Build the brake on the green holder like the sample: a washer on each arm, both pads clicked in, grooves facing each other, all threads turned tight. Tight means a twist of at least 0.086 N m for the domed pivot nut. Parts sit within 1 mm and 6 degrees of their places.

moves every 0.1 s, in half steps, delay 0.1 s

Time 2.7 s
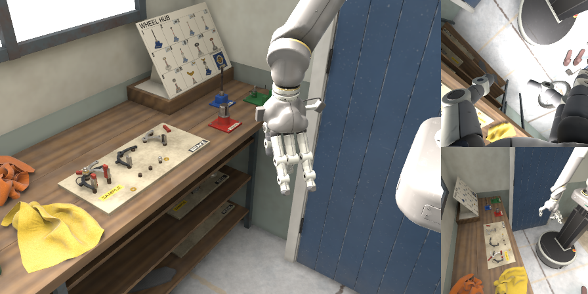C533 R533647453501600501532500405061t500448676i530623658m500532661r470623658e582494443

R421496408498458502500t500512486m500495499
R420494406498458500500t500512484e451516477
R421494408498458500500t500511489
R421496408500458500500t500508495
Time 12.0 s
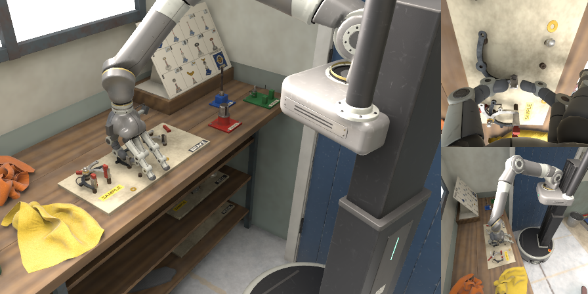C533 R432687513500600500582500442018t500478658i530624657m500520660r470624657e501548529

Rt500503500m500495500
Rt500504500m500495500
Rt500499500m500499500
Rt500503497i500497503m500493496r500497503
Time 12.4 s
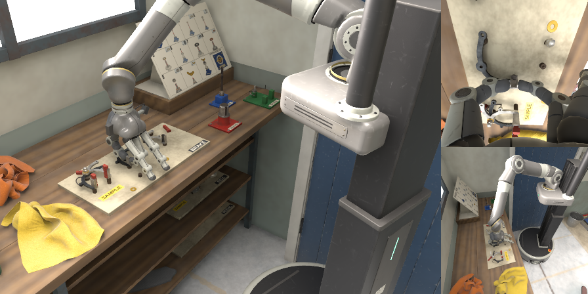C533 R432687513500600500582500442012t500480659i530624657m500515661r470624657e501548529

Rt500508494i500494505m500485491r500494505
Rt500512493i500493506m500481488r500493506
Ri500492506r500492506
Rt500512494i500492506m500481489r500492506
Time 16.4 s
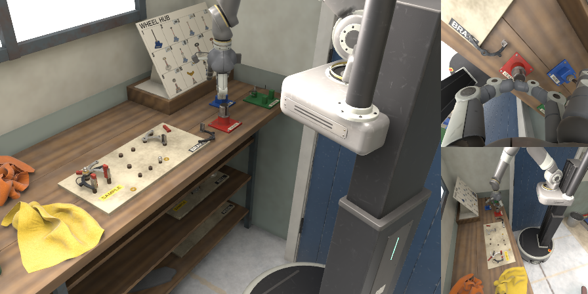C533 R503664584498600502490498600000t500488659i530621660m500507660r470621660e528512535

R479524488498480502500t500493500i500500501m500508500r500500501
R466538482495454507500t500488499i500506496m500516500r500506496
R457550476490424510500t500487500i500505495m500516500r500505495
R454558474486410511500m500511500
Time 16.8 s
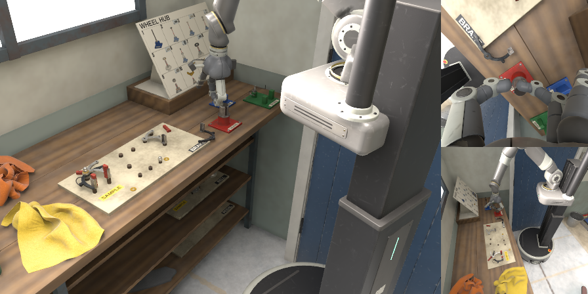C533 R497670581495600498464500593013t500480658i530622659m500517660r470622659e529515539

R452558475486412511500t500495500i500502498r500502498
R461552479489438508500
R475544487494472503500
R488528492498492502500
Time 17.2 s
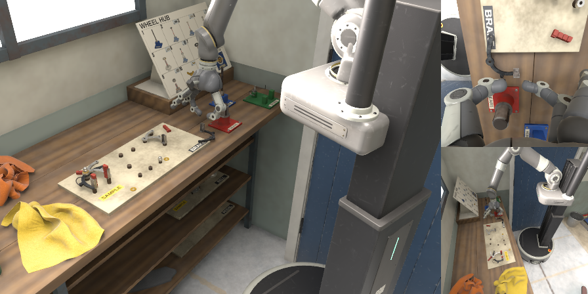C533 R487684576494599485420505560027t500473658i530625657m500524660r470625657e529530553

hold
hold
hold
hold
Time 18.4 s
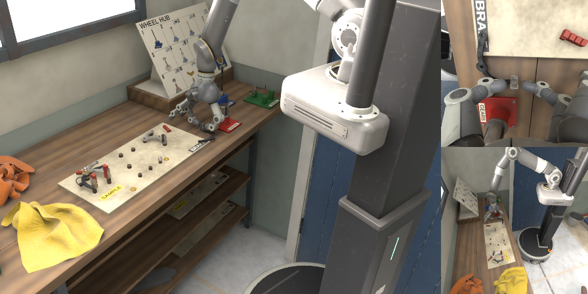C533 R487692575494599485420504560028t500473658i530625657m500524660r470625657e527536556

Rt500506500m500496500
Rm500495500
Rt500506500
Rm500495500
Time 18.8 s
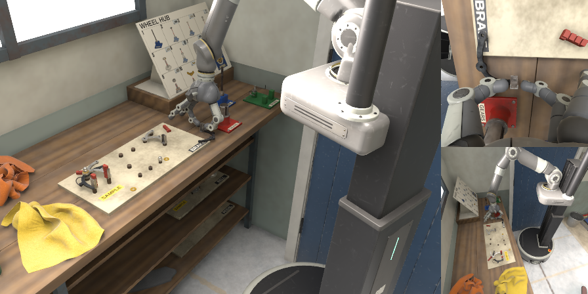C533 R487692575493599485420504560020t500477658i530625657m500521660r470625657e527536556

Rt500503500m500495500
Rm500495500
Rt500503500m500495500
Rt500501499m500497499
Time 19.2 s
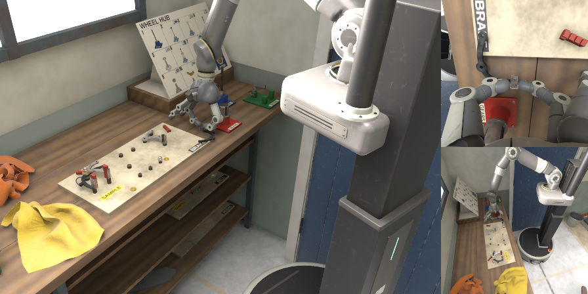C533 R487692575493599485420504560012t500480659i530625657m500516660r470625657e527536556

Rt500505496i500495505m500490494r500495505
Rt500510493i500493506m500483489r500493506
Rt500511493i500493506m500482489r500493506
Rt500512494i500492506m500481490r500492506
Ri500492506r500492506
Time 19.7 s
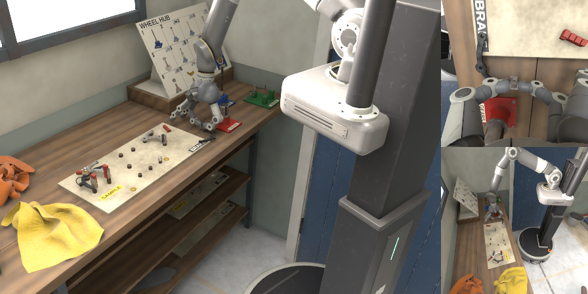C533 R487692575493599485420504560009t500482656i530618663m500514659r470618663e527536556

Ri500492506r500492506
Ri500492505r500492505
R500498500i500492505r500492505
R502484500i500493504r500492505
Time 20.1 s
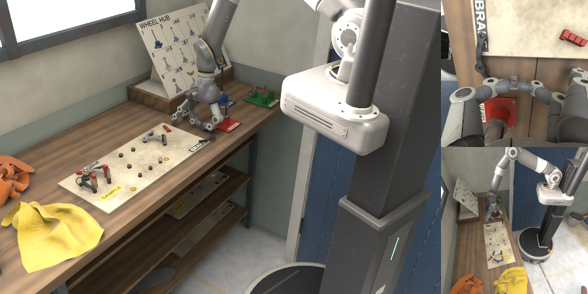C533 R486692575493599485420504559008t500482657i530608670m500514659r470610669e528536556

R504466499i500492504r500492505
R511444504500504500500m500481489r500493504
R526428507500514498500i500494503
R549420513502540498500i500494502
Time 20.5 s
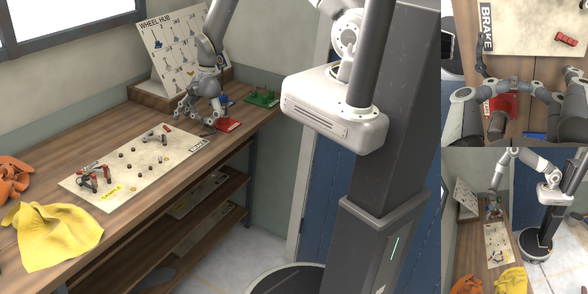C533 R488684576493599485420503561008t500482657i530600674m500514659r470602674e530530554

R568422515502568500500
R577432518502588498500
R578446523503598495500r500498501
R573458529503600495500
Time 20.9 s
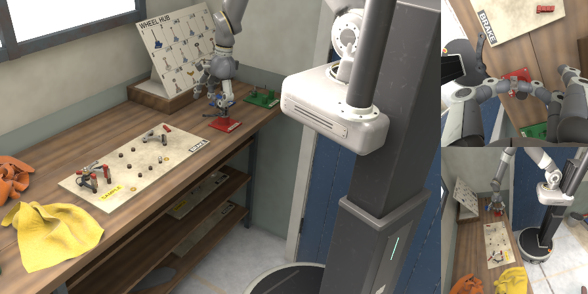C533 R501667579488599492458503591008t500482657i530594676m500514659r470600675e540513547

R574466534501600496500
R574474543501600496500
R573482551501600494500
R568492556499600494500
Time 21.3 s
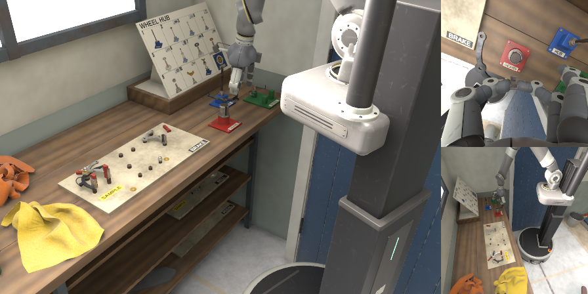C533 R520659589490599504544501590008t500482657i530594676m500514659r470598675e541505538

R565500561499600494500
R562506567499600494500
R557510570497600494500
R551516576497600494500
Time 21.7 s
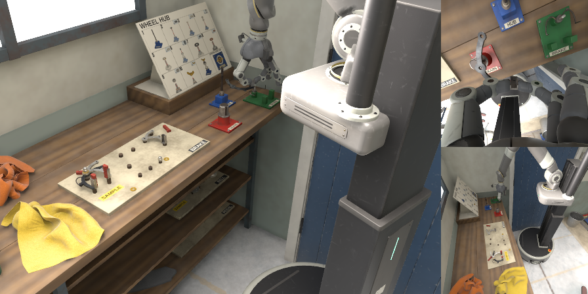C533 R533659601497600507591500542008t500482657i530594676m500514659r470598675e534510538

R544520579497598494500
R539528582497592496500
R535534583498582498500
R530542570498556500500
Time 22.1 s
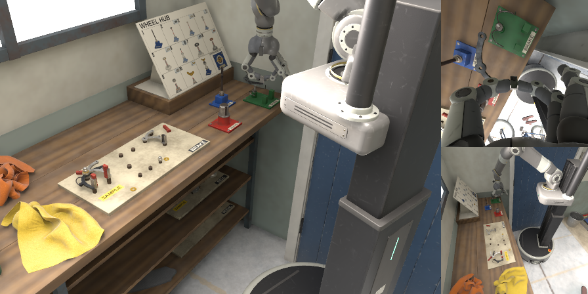C533 R544664621505600502592496460008t500482657i530594676m500514659r470598675e523533549

R523546553500530500500
R512544528502512502500
R504536507
R502520500
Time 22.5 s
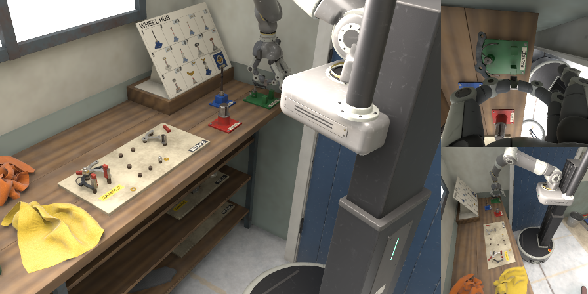C533 R548674630505600499581496441008t500482657i530594676m500514659r470598675e524544557

hold
hold
hold
R500502498
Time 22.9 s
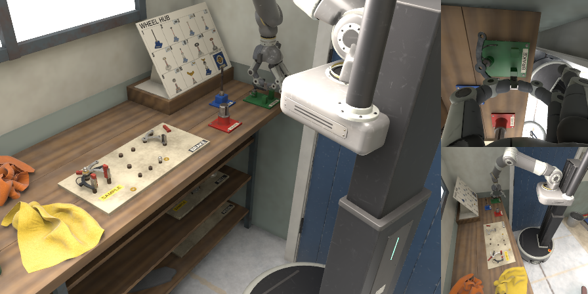C533 R549676630504600500581497442008t500482657i530594676m500514659r470598675e524544557

R502506498
R504508497
R502506500
R500506500
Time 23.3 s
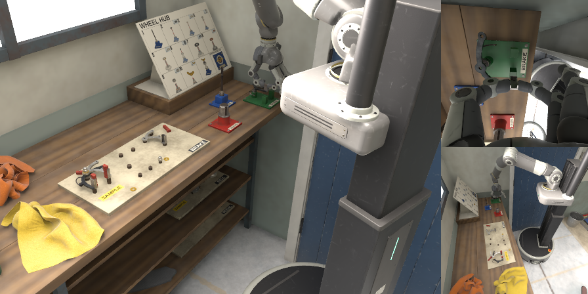C533 R549677630505600500581497442008t500482657i530594676m500514659r470598675e524544557

R500508500
R500510500
R500510500
R500510500
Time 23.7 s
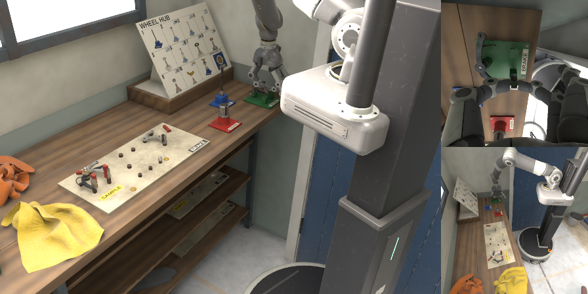C533 R549679630504600500581497442008t500482657i530594676m500514659r470598675e524546558

R500510500
R500510500
R500508500
R500508500
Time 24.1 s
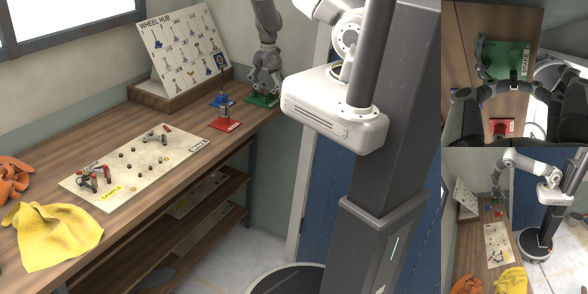C533 R549681630504600500581497442008t500482657i530594676m500514659r470598675e524547559

R500506500
hold
R500500500
hold
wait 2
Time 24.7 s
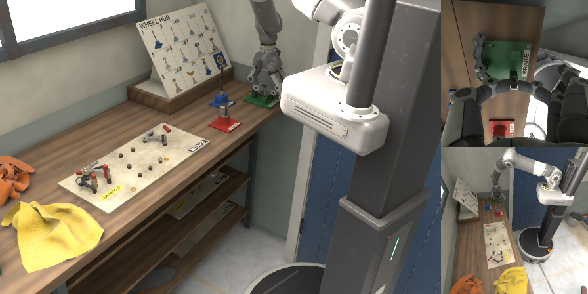C533 R549682630504600500581497442008t500482657i530594676m500514659r470598675e524548559

R502500500t500508496m500485491
Rt500503499m500494498
Rt500499500m500501500
Rt500498500m500502500
Rt500497500m500503500
Rt500496500m500504500
Rt500494500i500513493m500507500r500513492
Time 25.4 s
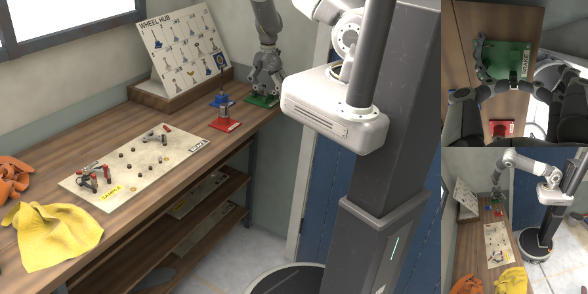C533 R549682630504600500581497442015t500478657i530594676m500517660r470598675e524548559

Ri500517491r500516490
Rt500498500i500522487r500516490
Rr500515489
Rt500500501i500510493r500511491
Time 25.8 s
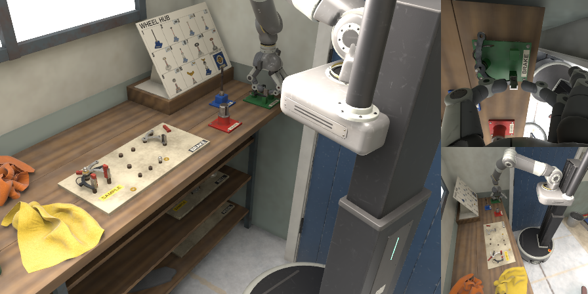C533 R549682630504600500581497442025t500474657i530616664m500523660r470616664e524548559

Ri500508494r500508493
Ri500506495
hold
R500496500i500502498
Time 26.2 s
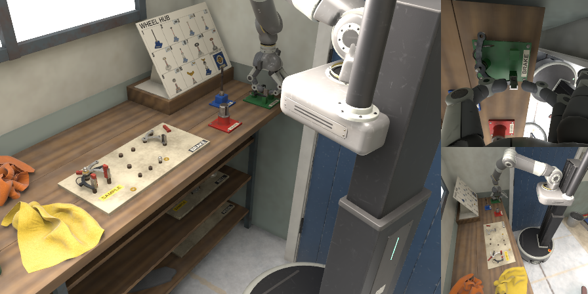C533 R549682630504600500581497442025t500474658i530623658m500523660r470624658e524548559

R498482500
R495464495t500503500m500497501
R481452475t500504498i500499501m500495498r500499501
R463450454t500503500i500501500m500498500r500501499
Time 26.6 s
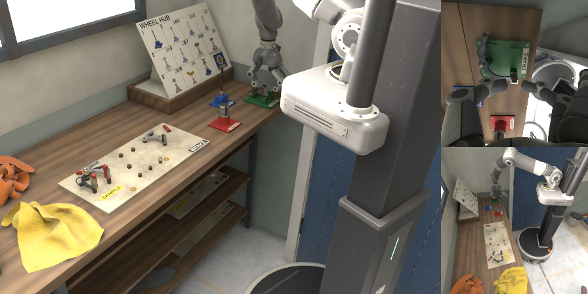C533 R547675628504600501581497442021t500476658i530624657m500521660r470624657e523542555

R440456432500498498500t500504498i500498502m500494497r500498502
R429464416500496498500t500500501i500501500m500500501r500501499
R423474409500494500500t500502499i500498502m500495499r500498502
R423480409498492500500t500499501i500501499m500503502r500501499
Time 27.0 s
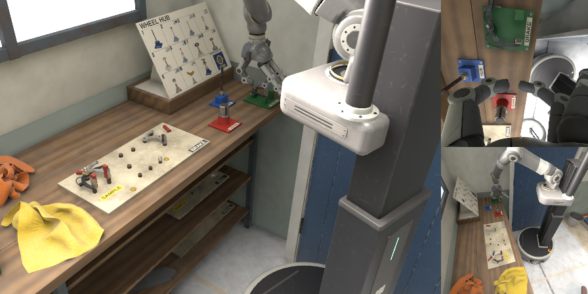C533 R532667611504600502583497444016t500478657i530624657m500518659r470624658e515531538

R423484407498492500500r500501499
R420488406498492502500m500503501
R420492406498492502500i500503497
R421494408498492500500e476486419
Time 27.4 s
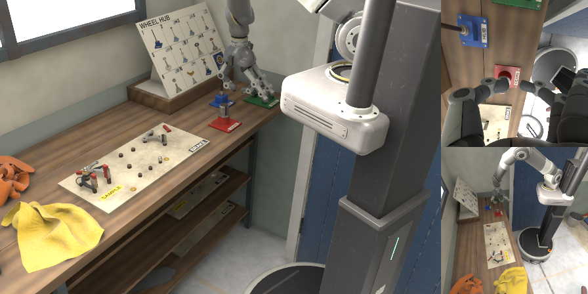C533 R515664589503600502586498450018t500478658i530622659m500520660r470624657e509524520

R421498408498490500500e478490419
R418502406498490502500e483492424
R421506408498492502500
R423512407498492500500
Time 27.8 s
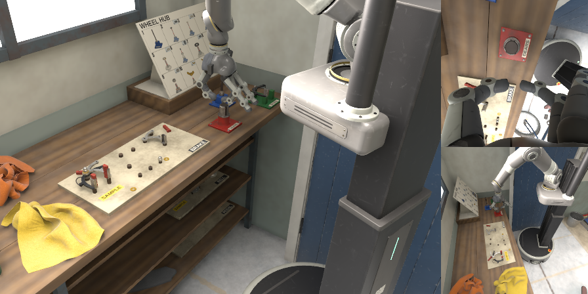C533 R497664569502600501590499456019t500478658i530622659m500520660r470624657e505522502

R423520407498490500500
R423528409498490502500
R426536413498492502500
R426542415498492502500
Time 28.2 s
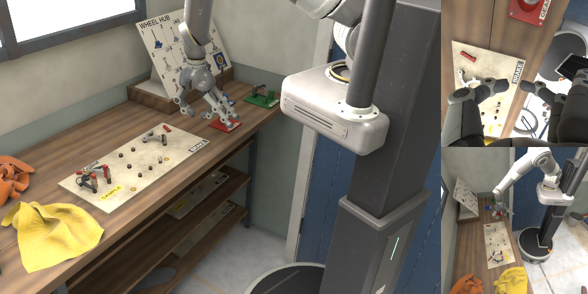C533 R480670548502600500592499462019t500478658i530622659m500520660r470624657e501526488

R431546418498492502500
R436548423500494502500
R445546435
R455542448498498502500
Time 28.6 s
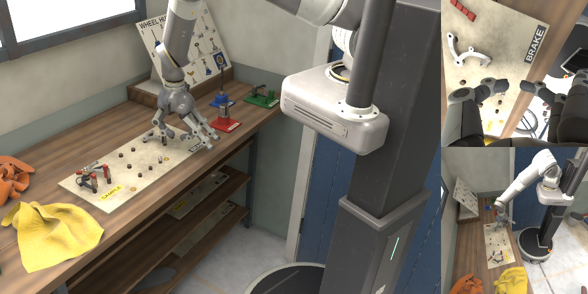C533 R465681531501600501594499466019t500478658i530622659m500520660r470624657e497535477

R469536465
R481530477
R492516489
hold
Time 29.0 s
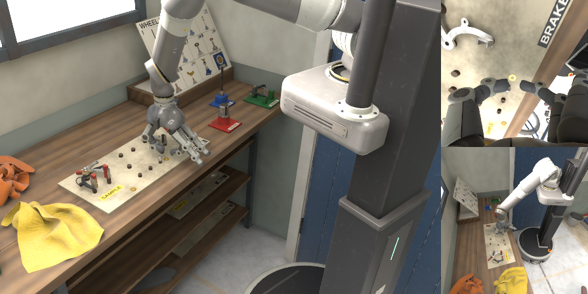C533 R461688525501600500594499466019t500478658i530622659m500520660r470624657e495541475

hold
hold
R498508502
R496516503
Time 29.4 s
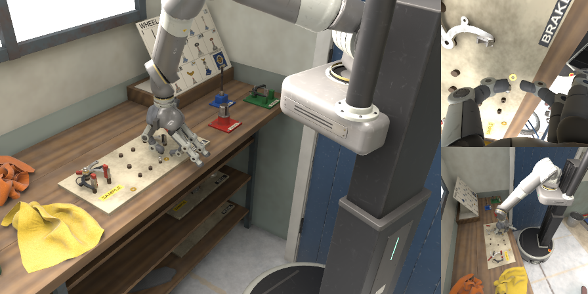C533 R460688525500600500594500466019t500478658i530622659m500520660r470624657e495541475

R498518502
R500518500
R500516498
R500512500
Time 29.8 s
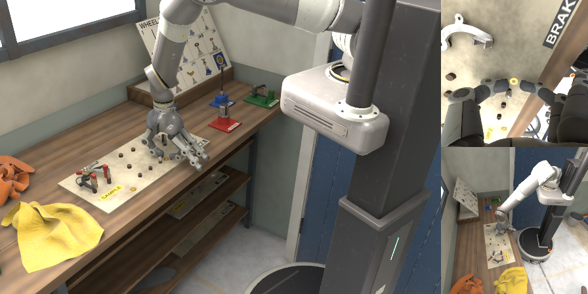C533 R460692525500600500594500467019t500478658i530622659m500520660r470624657e493544476

R500506502
R502502502502500500500
hold
Rt500505500i500503498m500496500
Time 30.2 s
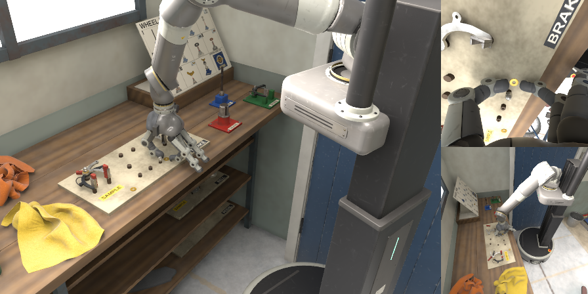C533 R460693525500600500594500466018t500478658i530622659m500520660r470624657e493545476

hold
Rm500496500
R500502500t500503501m500496501
Rt500503501m500496501
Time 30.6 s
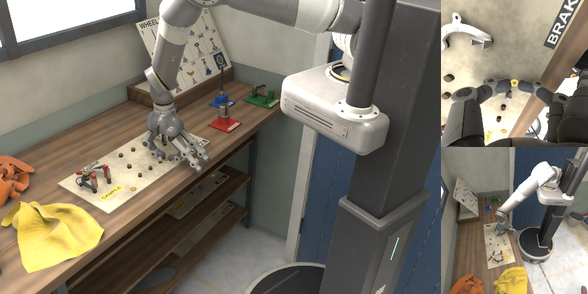C533 R460693526500600500594500466010t500482657i530624657m500516660r470624657e493545475

Rt500499500m500499500r500500501
Rt500501498i500495504m500496497r500495504
Ri500493506m500495497r500493506
Rt500503498i500492506m500494497r500489509
